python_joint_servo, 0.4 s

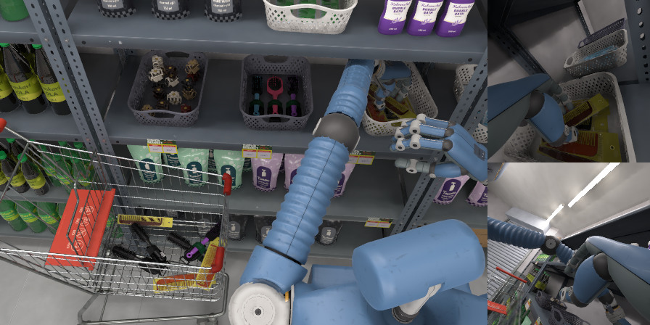R joints 157 19 -6 135 -87 85 18, 480 -79 1193, 27 86 -43, 13 40 90, 44, tips 27 40 198, 37 110 200, 7 110 199, -22 111 193. L joints 115 -22 -4 39 -127 41 122, 912 -154 987, 11 -13 -99, -63 76 -17, 51, tips 26 -36 198, 42 -112 200, 11 -112 199, -19 -69 90. Torso joints 184. Camera -322 290 2133, 62 5 -78, 7 -100 0
right.servo_j([2.742, 0.339, -0.098, 2.362, -1.518, 1.485, 0.307])
right.gripper.move(0.044)
right.move_thumb(0.027, 0.040, 0.198)
right.move_index(0.037, 0.110, 0.200)
right.move_middle(0.007, 0.110, 0.199)
right.move_ring(-0.022, 0.111, 0.193)
left.servo_j([2.000, -0.386, -0.073, 0.681, -2.208, 0.709, 2.122])
left.gripper.move(0.051)
left.move_thumb(0.026, -0.036, 0.198)
left.move_index(0.042, -0.112, 0.200)
left.move_middle(0.011, -0.112, 0.199)
left.move_ring(-0.019, -0.069, 0.090)
torso.move(0.184)

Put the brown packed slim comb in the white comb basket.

right.move_thumb(0.027, 0.039, 0.198)
left.servo_j([2.003, -0.385, -0.069, 0.687, -2.204, 0.704, 2.115])
left.gripper.move(0.049)
left.move_thumb(0.026, -0.035, 0.198)
left.move_ring(-0.019, -0.069, 0.089)
